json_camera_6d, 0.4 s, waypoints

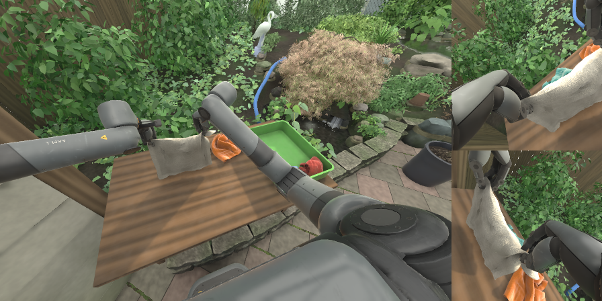R -97 -80 655, 0 68 73, -74 -49 46, 1, tips 19 42 122, 25 61 125, 6 57 124, -13 54 121. L -296 -33 608, 0 68 73, 28 70 -65, 2, tips 17 -41 122, 25 -58 125, 6 -59 125, -13 -52 121. Base. Camera 681, 0 -68 -73
{"right": {"position": [-0.097, -0.080, 0.655], "rotation": [-0.671, 0.543, -0.505, -0.742, -0.490, 0.458], "gripper": 0.001, "thumb": [0.019, 0.042, 0.122], "index": [0.025, 0.061, 0.125], "middle": [0.006, 0.057, 0.124], "ring": [-0.013, 0.054, 0.121]}, "left": {"position": [-0.296, -0.033, 0.608], "rotation": [0.961, -0.203, 0.190, 0.278, 0.703, -0.655], "gripper": 0.002, "thumb": [0.017, -0.041, 0.122], "index": [0.025, -0.058, 0.125], "middle": [0.006, -0.059, 0.125], "ring": [-0.013, -0.052, 0.121]}, "base": [0.000, 0.000, 0.000]}

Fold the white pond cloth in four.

{"right": {"position": [-0.094, -0.060, 0.663], "rotation": [-0.682, 0.536, -0.498, -0.731, -0.498, 0.465], "gripper": 0.000, "thumb": [0.020, 0.061, 0.113], "index": [0.024, 0.045, 0.118], "middle": [0.006, 0.053, 0.121], "ring": [-0.013, 0.055, 0.121]}, "left": {"position": [-0.292, -0.013, 0.616], "rotation": [0.963, -0.196, 0.184, 0.268, 0.705, -0.657], "gripper": 0.000, "thumb": [0.020, -0.060, 0.113], "index": [0.024, -0.043, 0.119], "middle": [0.006, -0.051, 0.121], "ring": [-0.013, -0.053, 0.121]}, "base": [0.000, 0.000, 0.000]}
